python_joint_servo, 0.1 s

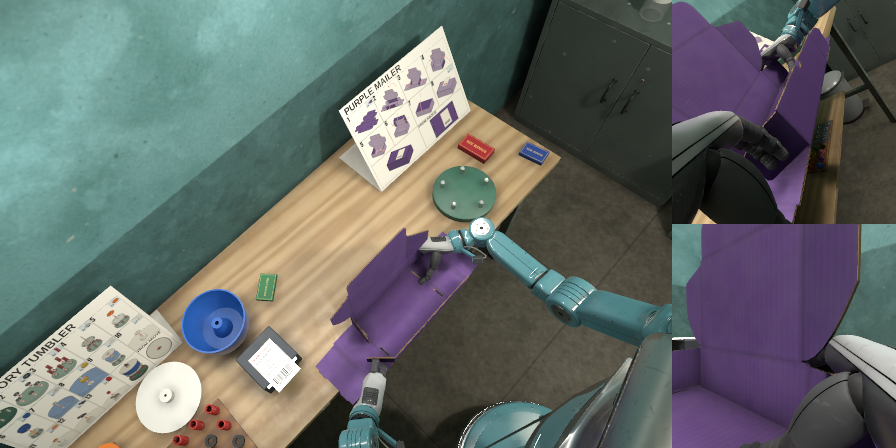R joints 43 4 3 53 81 -64 -43, 621 -85 828, -1 82 -58, 84 32 44, 68, tips 24 7 124, 21 92 126, 4 89 126. L joints 30 53 -33 113 71 -50 -20, 474 196 833, 12 -17 -98, -58 79 -20, 82, tips 15 2 125, 21 -95 126, 4 -95 125. Torso joints 263. Base. Camera 327 288 2067, 39 -24 -89, -69 -71 -11
right.servo_j([0.753, 0.069, 0.045, 0.927, 1.411, -1.118, -0.759])
right.gripper.move(0.068)
right.move_thumb(0.024, 0.007, 0.124)
right.move_index(0.021, 0.092, 0.126)
right.move_middle(0.004, 0.089, 0.126)
left.servo_j([0.517, 0.922, -0.572, 1.965, 1.239, -0.871, -0.358])
left.gripper.move(0.082)
left.move_thumb(0.015, 0.002, 0.125)
left.move_index(0.021, -0.095, 0.126)
left.move_middle(0.004, -0.095, 0.125)
torso.move(0.263)
base.move(0.000, 0.000, 0.000)

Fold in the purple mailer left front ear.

right.servo_j([0.750, 0.065, 0.049, 0.907, 1.414, -1.112, -0.785])
right.gripper.move(0.072)
right.move_thumb(0.015, 0.005, 0.124)
left.servo_j([0.600, 0.816, -0.620, 1.905, 1.164, -0.918, -0.319])
left.gripper.move(0.089)
left.move_thumb(0.015, 0.005, 0.125)
left.move_index(0.021, -0.099, 0.126)
left.move_middle(0.004, -0.102, 0.125)
